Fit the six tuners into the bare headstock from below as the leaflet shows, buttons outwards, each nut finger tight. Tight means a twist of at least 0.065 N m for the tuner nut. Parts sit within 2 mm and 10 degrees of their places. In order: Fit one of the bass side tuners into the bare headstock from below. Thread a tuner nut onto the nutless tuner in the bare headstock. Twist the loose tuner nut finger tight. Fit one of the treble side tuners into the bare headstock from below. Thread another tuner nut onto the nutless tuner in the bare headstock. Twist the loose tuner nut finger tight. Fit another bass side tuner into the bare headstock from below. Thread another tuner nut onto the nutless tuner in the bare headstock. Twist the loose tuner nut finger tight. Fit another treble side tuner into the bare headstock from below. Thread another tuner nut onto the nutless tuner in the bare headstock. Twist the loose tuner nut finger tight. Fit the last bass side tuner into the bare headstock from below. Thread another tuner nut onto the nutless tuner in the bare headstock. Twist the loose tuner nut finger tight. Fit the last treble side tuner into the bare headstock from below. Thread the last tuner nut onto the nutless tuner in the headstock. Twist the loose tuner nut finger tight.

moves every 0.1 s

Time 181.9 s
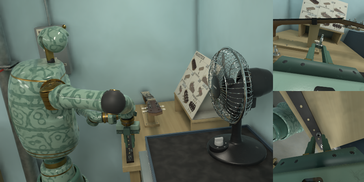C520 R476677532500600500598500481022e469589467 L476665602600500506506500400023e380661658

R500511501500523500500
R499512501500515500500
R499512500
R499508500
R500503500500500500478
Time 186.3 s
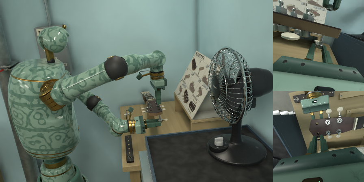C520 R516627548500600500485500599012e473563490 L516655549600500509509500400023e424642604

L499496500
L499491499
L499487499
L499486500
L499487500
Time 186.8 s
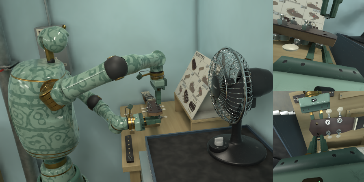C520 R516627548500600500485500599012e473563490 L516651549600500509509500400023e424642605

L500489501
L500489500
L499490500
L499491500
L500491500
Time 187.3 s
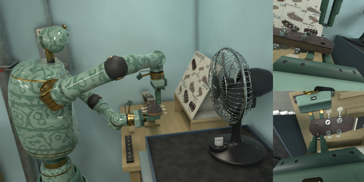C520 R516627548500600500485500599012e473563490 L516646549600500509509500400023e425642606

L500493500
hold
hold
L499498500
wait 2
R498504500
R497509500
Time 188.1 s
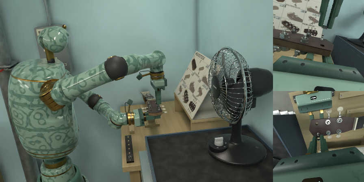C520 R516627548500600500485500599012e473563490 L516645549600501509509500400023e425641607

R498511500
R499509500
R499508500
R498507500
R498507500
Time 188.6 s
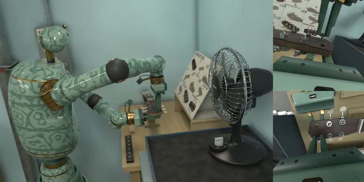C520 R515632548500600500485500599012e474566489 L516645549600501509509500400023e425641607

R499506500
hold
R499501500
hold
hold
R499501500500525500500
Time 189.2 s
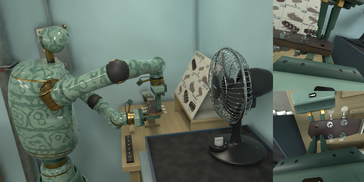C520 R515634547500600500485500599012e474567489 L516645549600501509509500400023e425641607

R499501500500550500500
R499501500500562500500
R499501500500563500500
R499501499500563500500
R499501499500563500500
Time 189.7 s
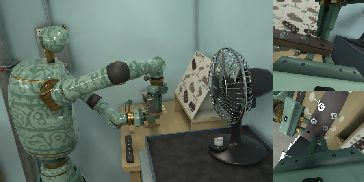C520 R515634548500600500575500566012e474568489 L516645549600501509509500400023e425641607

R499501499499563500500
R499501499499563500500
R499501499499563500500e500499501
R498501499499563500500
R498501499499563500500
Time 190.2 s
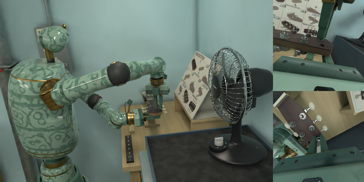C520 R516634548501600501592500461012e475569488 L516645549600500509509500400023e425641607

R498501499499563501500
R498501499499564501500
R498501500499564500500
R498501500499563500500
R497501500500563500500
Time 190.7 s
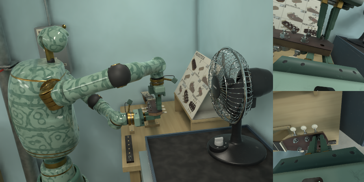C520 R516634547501600500505500400012e475571488 L516645549600500509509500400023e425641607

R497501500500563500500
R498501500499563501500
R498501501499563501500
R498501501500563500500
R498500501500563500500e501502500
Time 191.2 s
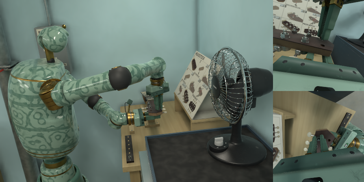C520 R516634547501600500412501453012e476573487 L516645549600500509509499400023e425641607

R498500501500562500500
R499500501499563500500
R499500501500559500500
R499500501500538500500
R499500501500515500500
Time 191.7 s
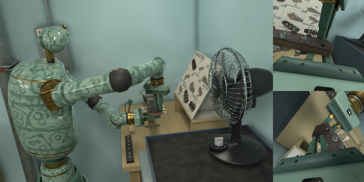C520 R516634547500600500410500544012e476575487 L516645549600501509509499400023e425641607

hold
hold
R499500501501500500510
R499500501501500500509
R499500500500496500500
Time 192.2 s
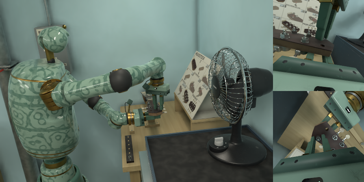C520 R516635548500600500413500549022e476575487 L516645549600501509509500400023e425641607

R499499500500476500500
R499499500500454500500
R500499500500442500500
R499499500500440500500
R499499500500439501500
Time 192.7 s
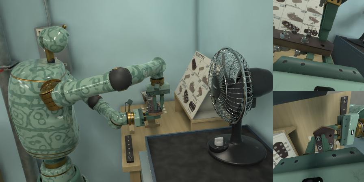C520 R516635548500600500403500475021e476574487 L516645549600501509509500400023e425641607

R499499499500439501500
R499499499501439500500
R499499500501440500500
R499499500500439500500
R499499500500439500500
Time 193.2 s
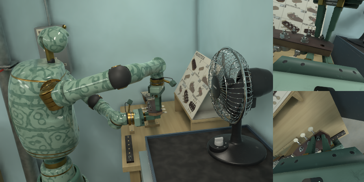C520 R516635547500600500477500403021e475572488 L516645549600501509509500400023e425641607

R499499500501439500500
R499499500501440501500
R499499500500440500500
R499499500500439500500
R499499500500439500500
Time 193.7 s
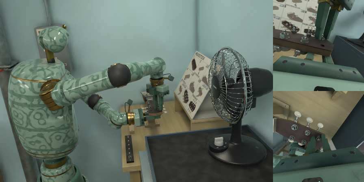C520 R516634547500600500576500435021e475570488 L516645549600501509509500400023e425641607

R499499500501439501500
R499499500501439501500e499495502
R500499500501439500500
R499499500500440500500
R499499500500440500500
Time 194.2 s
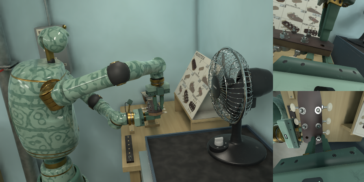C520 R516634547500600500593500537021e474568489 L516645549600501509509500400023e425641607

R499498500500439500500
R499499500501439501500
R499499500500440501500
R499499500500444500500
R499499500500463500500
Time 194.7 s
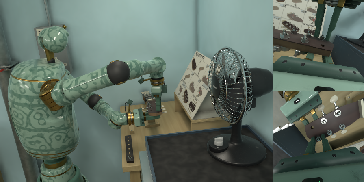C520 R516634548500600500512500599021e474567489 L516645549600501509509500400023e425641607

R499499500500485500479
hold
R499499500
hold
R499499500500505500500
R499499500500525500500
